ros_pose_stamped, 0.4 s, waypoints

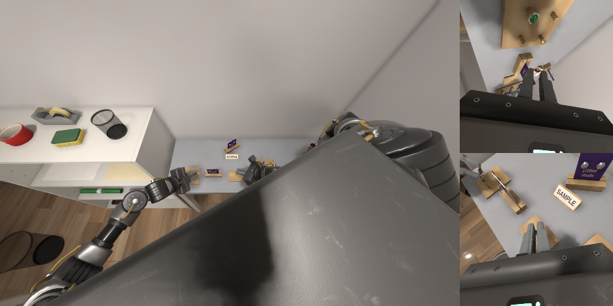R 353 -229 64, 65 37 -66, 50 -87 0, 5. L 447 -31 77, 26 -74 -62, 80 -20 57, 12. Base. Head -30 60. Camera 108 -34 789, 43 -25 -87, -50 -87 0
right_pose: {position: {x: 0.3534, y: -0.2294, z: 0.0639}, orientation: {x: -0.881, y: -0.236, z: -0.397, w: 0.106}}
right_gripper: {position: 0.0048}
left_pose: {position: {x: 0.4473, y: -0.0311, z: 0.0766}, orientation: {x: 0.769, y: 0.468, z: -0.088, w: 0.427}}
left_gripper: {position: 0.0122}
base: {forward: 0.0000, left: 0.0000, turn_left: 0.000}
head: {pan: -0.524, tilt: 1.046}

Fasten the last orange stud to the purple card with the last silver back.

right_pose: {position: {x: 0.3544, y: -0.2156, z: 0.0709}, orientation: {x: -0.881, y: -0.236, z: -0.397, w: 0.106}}
right_gripper: {position: 0.0004}
left_pose: {position: {x: 0.4227, y: -0.0458, z: 0.0756}, orientation: {x: 0.832, y: 0.340, z: -0.012, w: 0.439}}
left_gripper: {position: 0.0002}
base: {forward: 0.0001, left: 0.0000, turn_left: 0.000}
